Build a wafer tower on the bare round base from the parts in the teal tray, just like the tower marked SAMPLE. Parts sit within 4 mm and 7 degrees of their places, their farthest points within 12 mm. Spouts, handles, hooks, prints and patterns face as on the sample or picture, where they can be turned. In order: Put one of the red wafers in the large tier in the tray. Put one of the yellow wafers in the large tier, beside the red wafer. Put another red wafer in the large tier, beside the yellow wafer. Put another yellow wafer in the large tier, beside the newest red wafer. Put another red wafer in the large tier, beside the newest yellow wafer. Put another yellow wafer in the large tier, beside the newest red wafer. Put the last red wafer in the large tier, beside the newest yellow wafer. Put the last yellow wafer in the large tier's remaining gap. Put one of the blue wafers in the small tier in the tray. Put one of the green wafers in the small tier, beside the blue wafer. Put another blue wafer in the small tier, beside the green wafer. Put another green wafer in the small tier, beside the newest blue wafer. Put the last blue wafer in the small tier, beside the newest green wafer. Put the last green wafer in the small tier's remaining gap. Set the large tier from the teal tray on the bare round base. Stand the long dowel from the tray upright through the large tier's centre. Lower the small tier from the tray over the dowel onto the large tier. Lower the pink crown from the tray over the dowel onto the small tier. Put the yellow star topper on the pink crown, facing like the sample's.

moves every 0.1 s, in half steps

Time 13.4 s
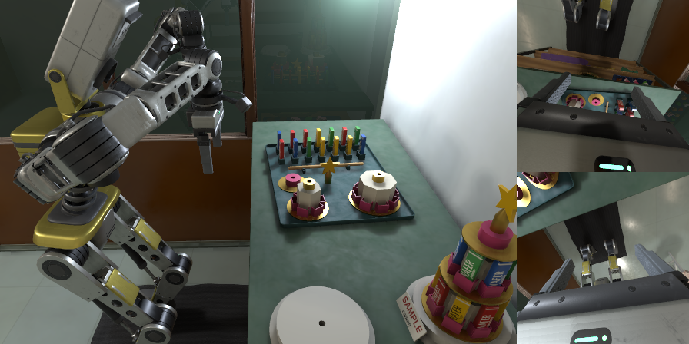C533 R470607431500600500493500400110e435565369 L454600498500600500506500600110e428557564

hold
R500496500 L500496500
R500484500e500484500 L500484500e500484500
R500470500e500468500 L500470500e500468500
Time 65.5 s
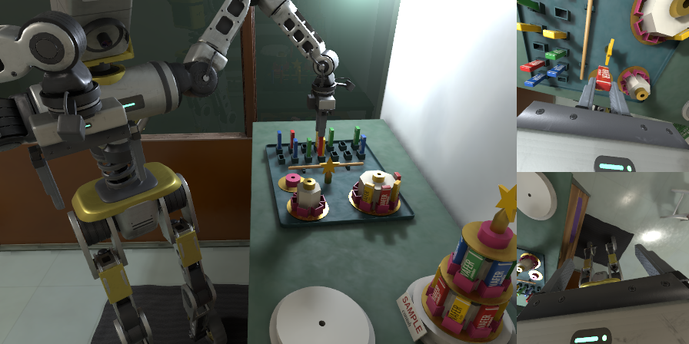C533 R439579361500600500418500442110e369537349 L546628500500600500508500400026e494525520

L569494423
L569498423
L569500423
L565498428
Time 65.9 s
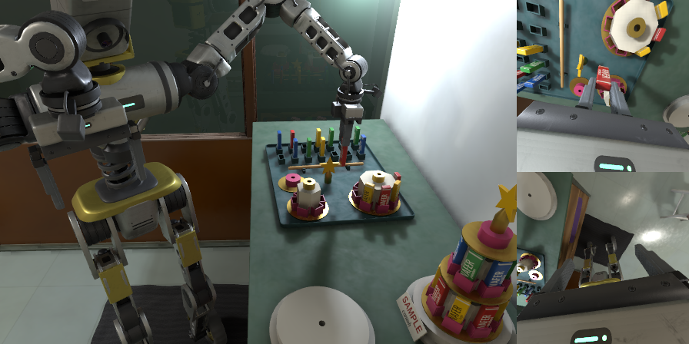C533 R439579361500600500418500442110e369537349 L561628483499600500508500400026e507532512

L557498438
L543500452
L528502467
L517504482
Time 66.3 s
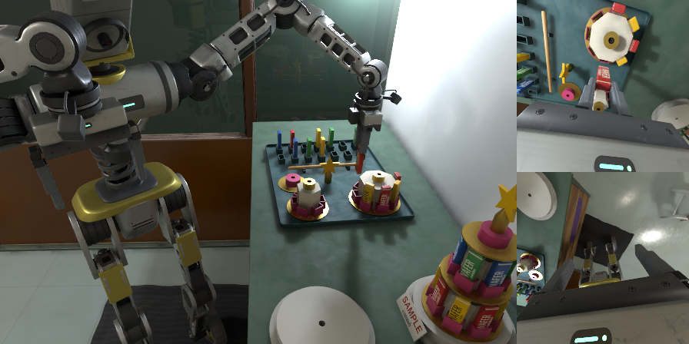C533 R439579361500600500418500442110e369537349 L570628474500600500508500400026e515538507

L507508493
L503506498
hold
hold
hold
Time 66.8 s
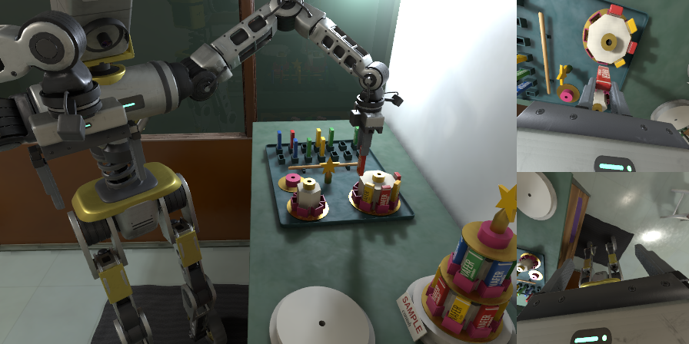C533 R439579361500600500418500442110e369537349 L571629473500600500508500400026e516539506

L500516500
L500536500
L503558501
L506570501502500499500
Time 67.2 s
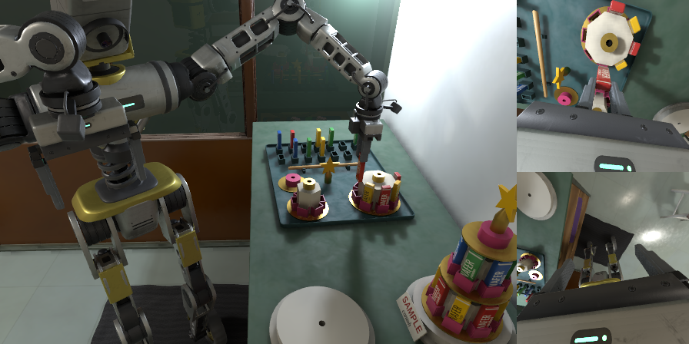C533 R439579361500600500418500442110e369537349 L571637473500600500508500400026e519543505

L503564501
L501550502
L500540500
L500536500
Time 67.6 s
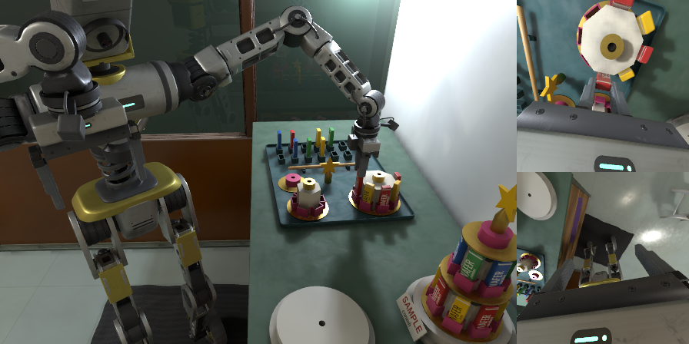C533 R439579361500600500418500442110e369537349 L571649474500600501508501400026e522550504

L500532500
L500526500
L502514499
L500504500
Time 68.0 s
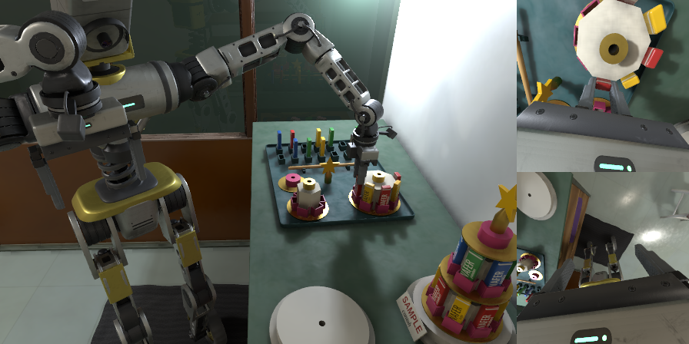C533 R439579361500600500418500442110e369537349 L571654474500600501508501400026e524554504

hold
hold
L500500500500500500509
hold
L500496500
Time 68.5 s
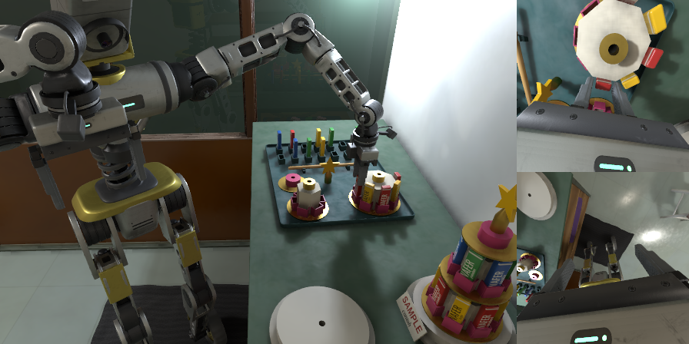C533 R439579361500600500418500442110e369537349 L571654474500600501508501400035e524554504

L500482500
L499466506
L490462536
L481466568
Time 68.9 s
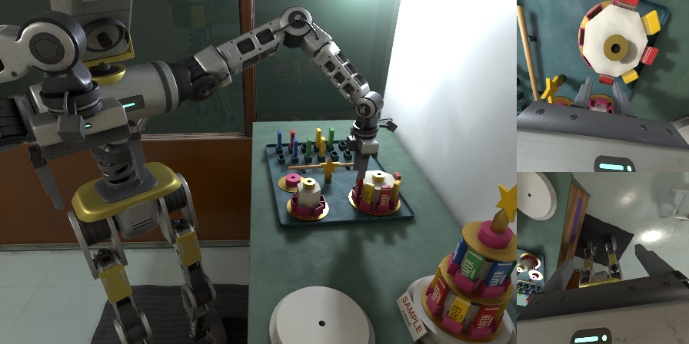C533 R439579361500600500418500442110e369537349 L570648477501600501508501400035e521549506

L474480587
L472494598
L470500602
L470500602501500502500
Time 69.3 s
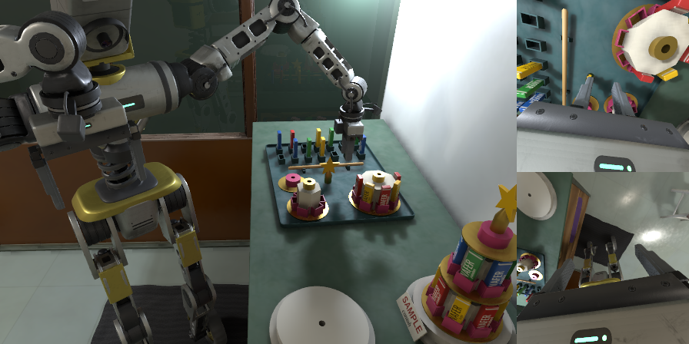C533 R439579361500600500418500442110e369537349 L564646498501600500508500400035e513542515

L470500602
L472502603
L472502603
L471500601
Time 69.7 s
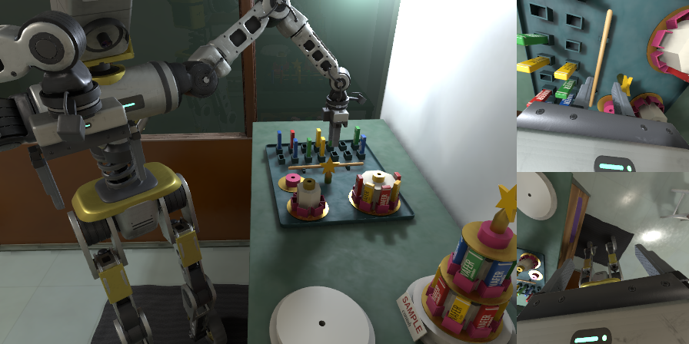C533 R439579361500600500418500442110e369537349 L558646520500600500508500400035e506540522

L474500590
L477502573
L485508549
L493512526
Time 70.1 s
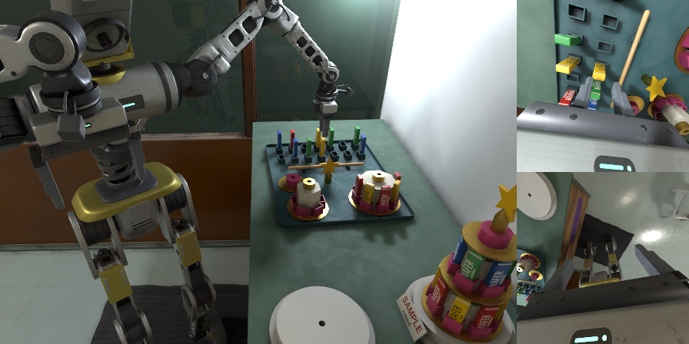C533 R439579361500600500418500442110e369537349 L553646536500600500508500400035e502541527

L498514511
L499512503
hold
hold
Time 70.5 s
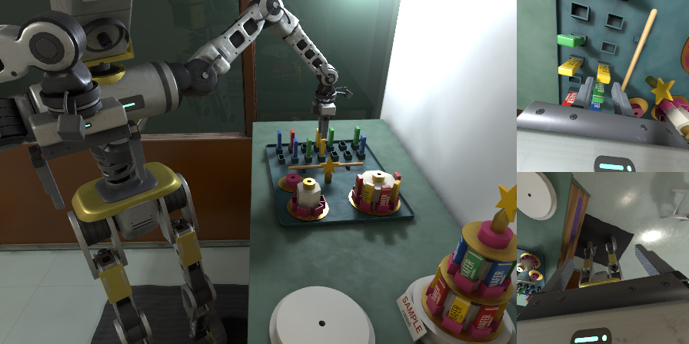C533 R439579361500600500418500442110e369537349 L553649537500600500508500400035e503543527

hold
L500506500
L503514501
L503522501
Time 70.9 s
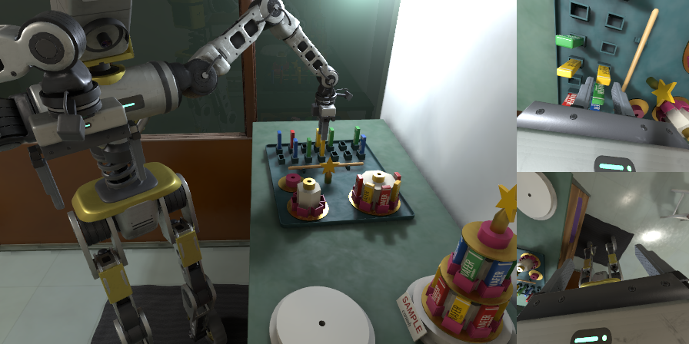C533 R439579361500600500418500442110e369537349 L553651538500600501508501400035e503544527

L502526499
L502522499
L500516500
L500508500
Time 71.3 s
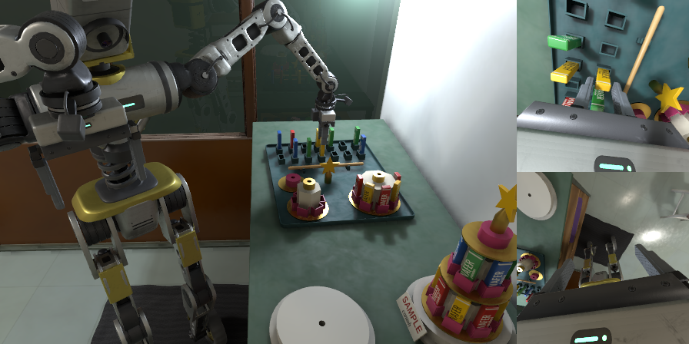C533 R439579361500600500418500442110e369537349 L553655537500600500508500400035e505547527

hold
hold
hold
L500500500498500501489
hold
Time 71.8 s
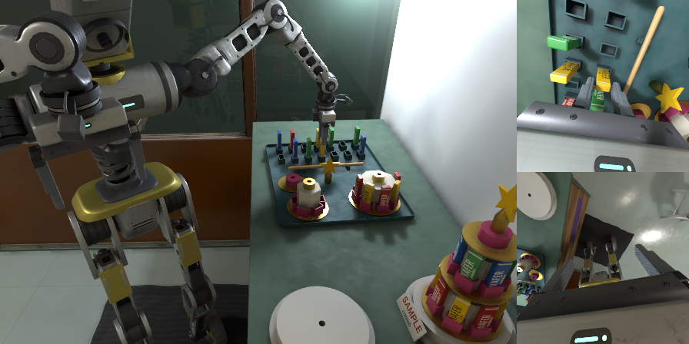C533 R439579361500600500418500442110e369537349 L553655537500600500508500400025e505547527

L500500500500500500500
hold
L500492500
L500474500
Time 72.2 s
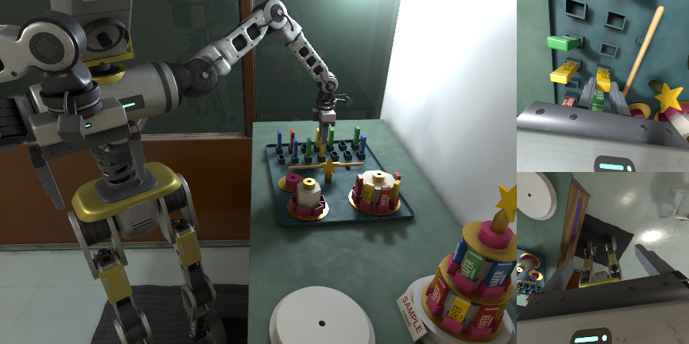C533 R439579361500600500418500442110e369537349 L553655537500600500508500400026e505547527

L501450494
L504426485
L512424468500510500500
L522440447500522500500
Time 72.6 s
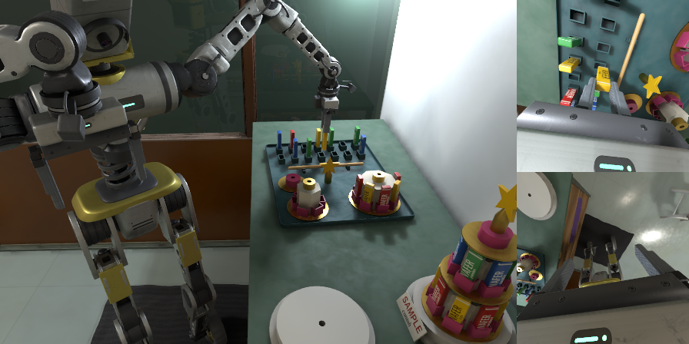C533 R439579361500600500418500442110e369537349 L555641534500600500505500400026e501538526

L526458435500530500500
L527464432498534501500
L528468431498536501500
L530474430500534500500
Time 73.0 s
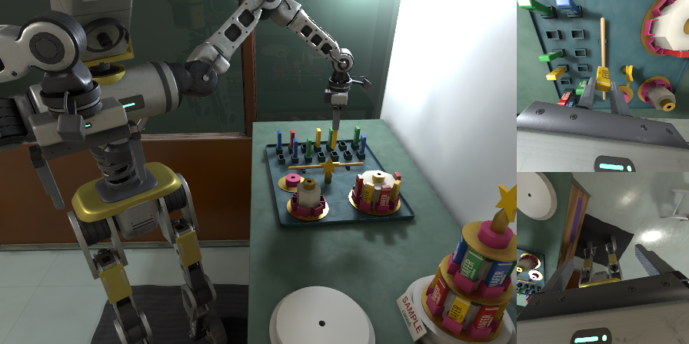C533 R439579361500600500418500442110e369537349 L561632519500600500480500402026e502535522

L529480428500534500500
L529484428500534500500
L530490427500534500500
L531494424500534500500
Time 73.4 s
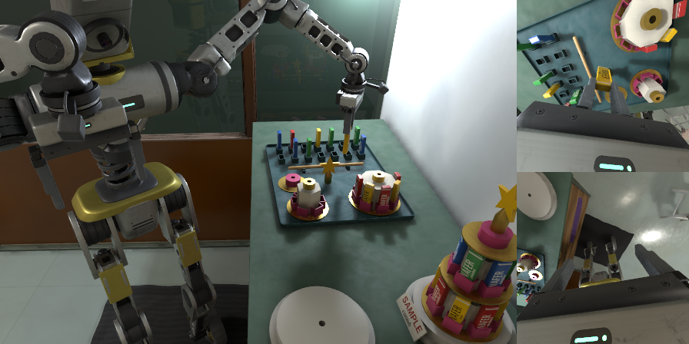C533 R439579361500600500418500442110e369537349 L567628503500600501455500411026e507537518

L529498428500534500500
L528500433497530499500
L521500445497520499500
L514502464500510500500
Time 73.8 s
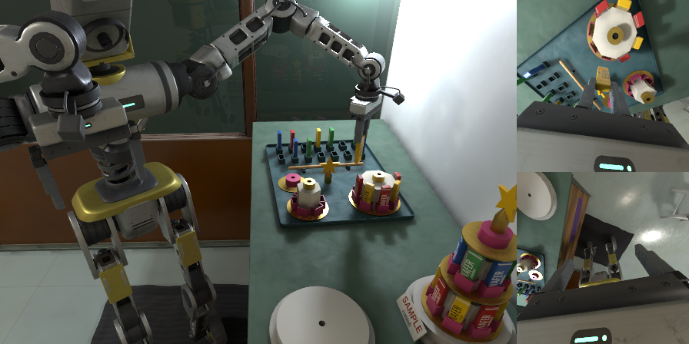C533 R439579361500600500418500442110e369537349 L573628488500600500437500423026e513543515

L508504480
L505508489
L502506496499500498500
L500502500
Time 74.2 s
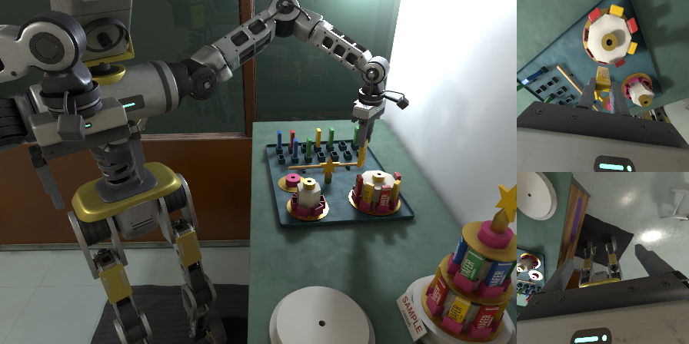C533 R439579361500600500418500442110e369537349 L574629485500600500435500424026e515545514

hold
hold
hold
L502516499
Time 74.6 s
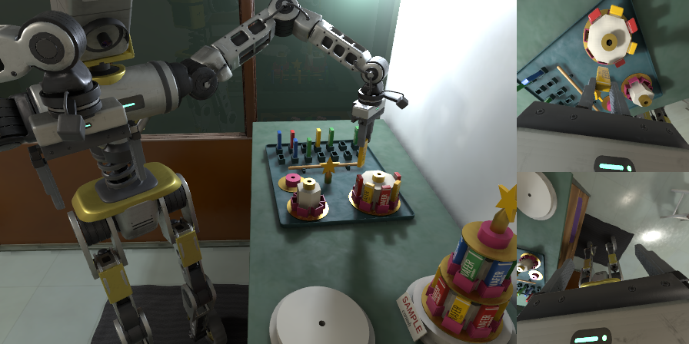C533 R439579361500600500418500442110e369537349 L574629485500600500435500424026e515544514

L502536499
L503558498
L505570497
L502564499
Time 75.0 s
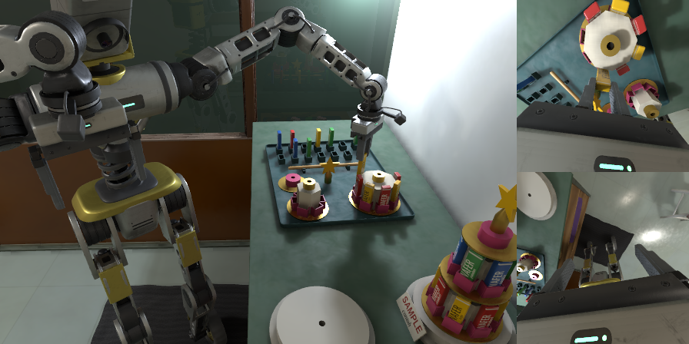C533 R439579361500600500418500442110e369537349 L575643485500600500435500424026e518551513

L502550499
L502540499
L500536500
L500532500
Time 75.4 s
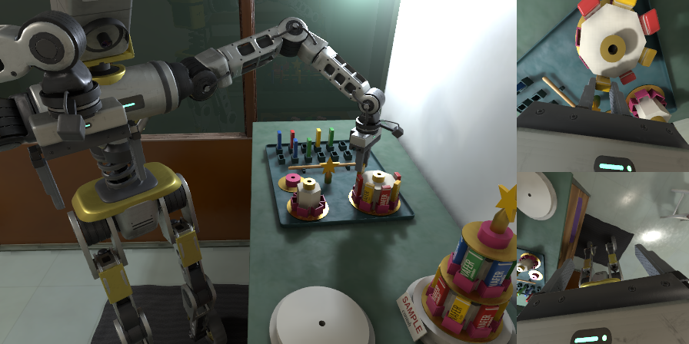C533 R439579361500600500418500442110e369537349 L575652485500600500435500424026e520558514

L500526500
L500516500
hold
hold
L500500500500500500509
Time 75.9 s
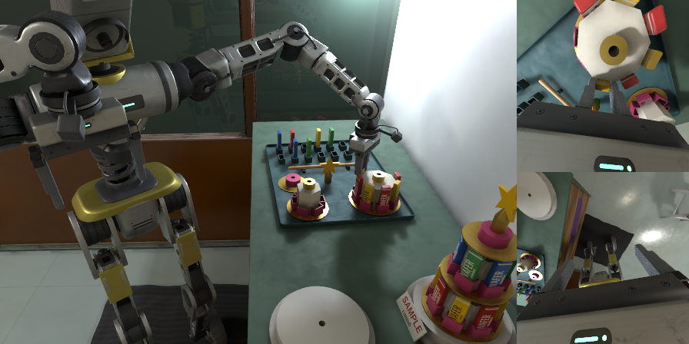C533 R439579361500600500418500442110e369537349 L575654485500600500435500424026e521561514

hold
hold
hold
L500496500
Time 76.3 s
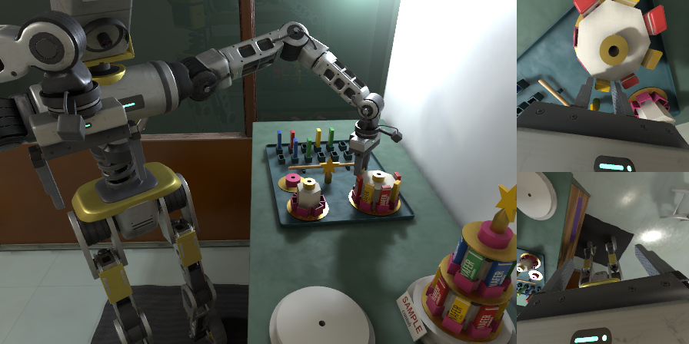C533 R439579361500600500418500442110e369537349 L575654485500600500435500424035e521561514

L498482501
L496466505
L478460529501492502500
L459464561502482503500
